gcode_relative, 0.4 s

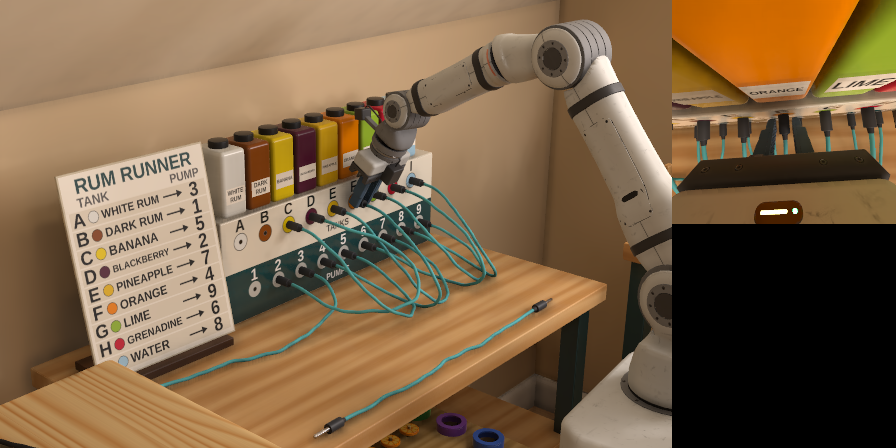R 736 -120 165, 49 -5 -87, -10 -99 0, 23. Base. Camera -349 1429 799, 56 -76 -34, -80 -59 -1

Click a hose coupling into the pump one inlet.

G91 G1 X-9.5 Y3.9 Z24.1 A0.0 B0.1 C1.0 S29.8
